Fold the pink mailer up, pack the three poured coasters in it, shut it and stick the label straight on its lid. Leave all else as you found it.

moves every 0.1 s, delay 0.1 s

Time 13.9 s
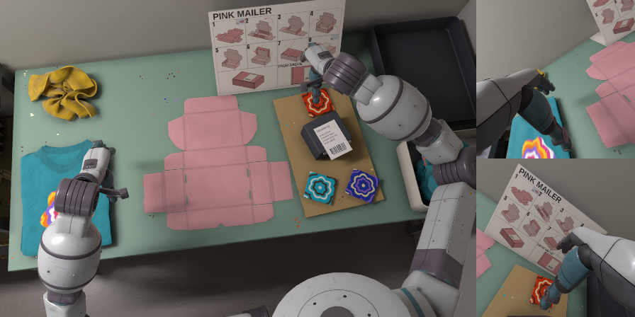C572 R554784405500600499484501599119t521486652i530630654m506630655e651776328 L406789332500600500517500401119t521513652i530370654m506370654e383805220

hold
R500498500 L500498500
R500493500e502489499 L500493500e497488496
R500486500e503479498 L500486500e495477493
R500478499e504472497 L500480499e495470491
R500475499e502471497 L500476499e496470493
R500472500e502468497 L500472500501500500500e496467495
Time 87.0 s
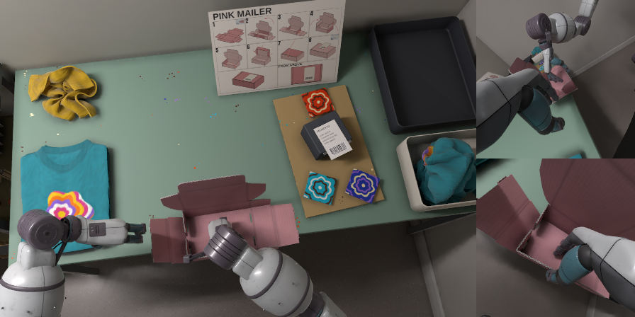C572 R485819279505591459490542590055t528539654i529606659m505622654e573798215 L418796286517598503403518486046t522475653i530409655m506409655e371775180

L491522504502500481500
L491522504502500481500
L492521503503500482500
L495514502502500489500
L498506501
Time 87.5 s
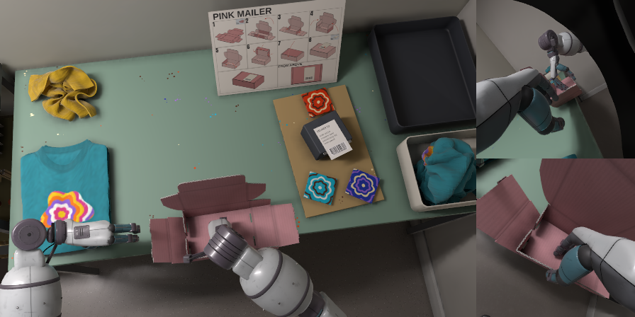C572 R485819279505591459490542590055t528539654i529606659m505622654e573798215 L415805288549587507414550489046t522475653i530409655m506409655e377784177

hold
hold
L500501501
hold
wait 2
L500511501500500497500
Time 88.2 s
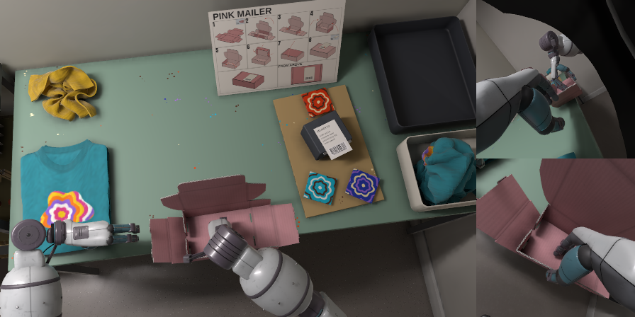C572 R485819279506591459490542590055t528539654i529606659m505622654e572798215 L414806288550587507414550489045t522475653i530409655m506409655e378785177

L500522502500500494500
L500531502500500493500
L501530503501500493500
L509524503501500494500
L517516504500500496500
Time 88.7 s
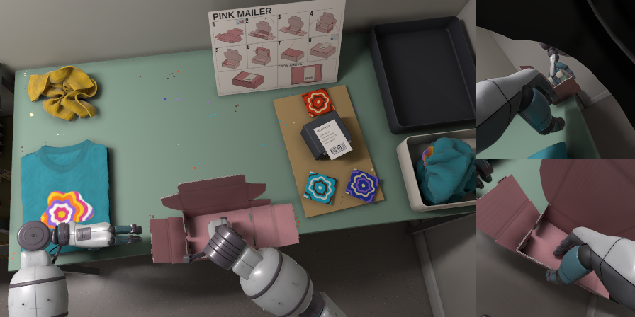C572 R485819279506591459490542590055t528539654i529606659m505622654e572798215 L415816288557582508419558489045t522475653i530409655m506409655e383789178

L523504504
L525496504
L526488504500500501500
L526487504500500502500
L526486504500500503500
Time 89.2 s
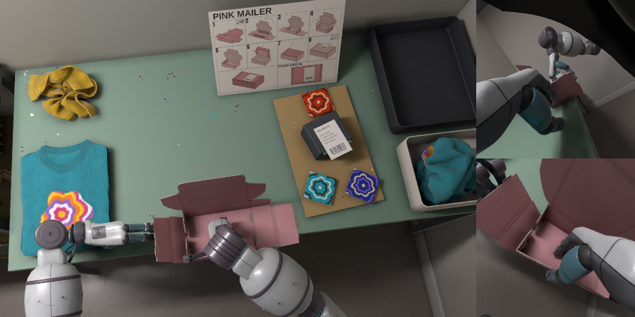C572 R485819279506591459490542590055t528539654i529606659m505622654e572798215 L426817290560580508421560489045t522475653i530409655m506409655e388793179

L526488505500500503500
L527489505499500503500
L527491505499500504500e503499504
L527492504500500504500e503499504
L526493504500500503500e505500504
